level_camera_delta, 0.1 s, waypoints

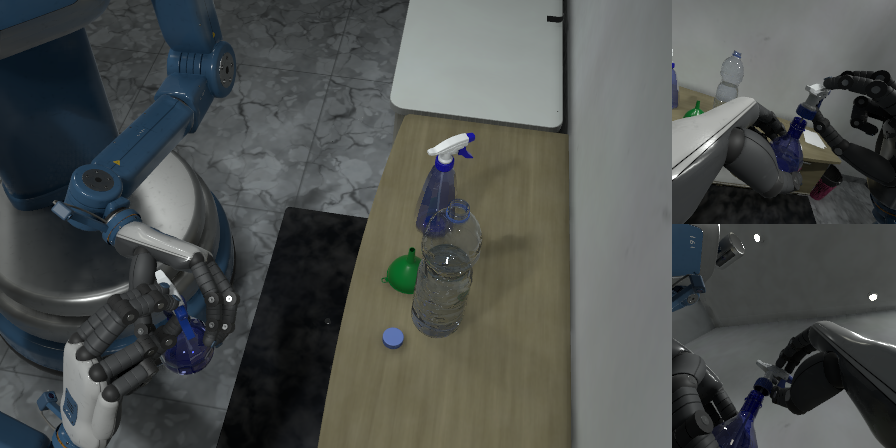R -219 849 514, 77 -13 63, -16 -99 -1, 36, tips 21 38 176, 34 95 178, 9 95 177, -14 61 80, -32 60 72. L -223 972 543, 17 46 -87, -97 21 -8, 69, tips 22 -20 177, 30 -109 178, 6 -112 178, -17 -107 173, -39 -108 155. Camera 1151, 0 79 61, 100 0 0

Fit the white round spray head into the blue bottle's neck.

R500500501499500499486t502516496i499492498m500492497r500500500l501499501 L499499500501499500485t501479497i500511499m500508499r500502499l500502500
